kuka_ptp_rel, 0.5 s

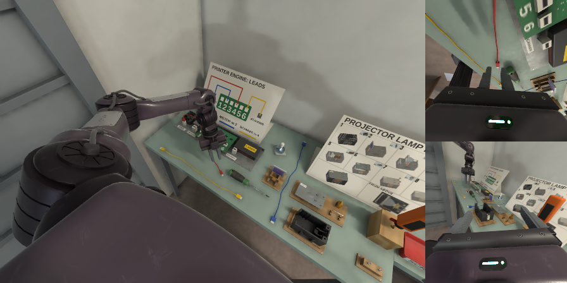R joints -1 76 -58 81 39 64 -130, 396 -343 176, 49 87 -7, 84 -45 31, 110. L joints 48 54 -63 72 -76 1 -23, 455 314 81, -12 -33 -94, 85 -52 8, 21. Torso joints 855. Base. Head 40 52. Camera 113 47 759, 47 39 -79, 64 -77 0

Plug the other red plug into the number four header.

R: PTP_REL {A1 -0.07, A2 0.01, A3 0.01, A4 0.01, A5 0.09, A6 0.01, A7 0.01}
L: PTP_REL {A1 4.99, A2 -6.17, A3 -8.95, A4 -10.77, A5 -0.79, A6 11.73, A7 2.44}
